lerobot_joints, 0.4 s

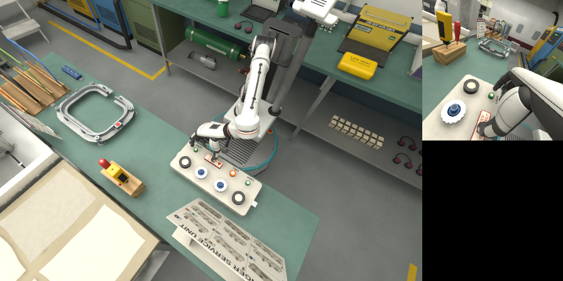R joints -21 2 97 -74 103 90, 577 23 84, 26 -5 -96, -1 -100 5, 71, tips 24 4 176, 21 130 178, 9 62 105, -14 57 93, -30 55 85. Torso joints 272. Base. Camera 902 295 926, -41 -28 -87, -58 81 1
{"j1.pos": -21.3, "j2.pos": 2.3, "j3.pos": 97.5, "j4.pos": -74.3, "j5.pos": 103.0, "j6.pos": 90.0, "grip.pos": 52, "thumb_x.pos": 23.7, "thumb_y.pos": 4.3, "thumb_z.pos": 176.3, "index_x.pos": 21.3, "index_y.pos": 130.1, "index_z.pos": 178.4, "middle_x.pos": 8.9, "middle_y.pos": 62.1, "middle_z.pos": 105.3, "ring_x.pos": -14.0, "ring_y.pos": 57.4, "ring_z.pos": 93.3, "little_x.pos": -30.1, "little_y.pos": 55.1, "little_z.pos": 84.7, "t1.pos": 272.2, "forward.pos": 0.0, "left.pos": 0.0, "turn_left.pos": 0.0}

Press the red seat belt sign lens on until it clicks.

{"j1.pos": -22.7, "j2.pos": 4.4, "j3.pos": 97.6, "j4.pos": -78.5, "j5.pos": 105.6, "j6.pos": 90.5, "grip.pos": 50, "thumb_x.pos": 21.0, "thumb_y.pos": 6.6, "thumb_z.pos": 177.0, "index_x.pos": 21.3, "index_y.pos": 127.1, "index_z.pos": 178.4, "middle_x.pos": 8.9, "middle_y.pos": 61.9, "middle_z.pos": 105.0, "ring_x.pos": -14.1, "ring_y.pos": 57.7, "ring_z.pos": 92.8, "little_x.pos": -29.7, "little_y.pos": 55.0, "little_z.pos": 84.7, "t1.pos": 270.6, "forward.pos": 0.1, "left.pos": 0.2, "turn_left.pos": 0.0}
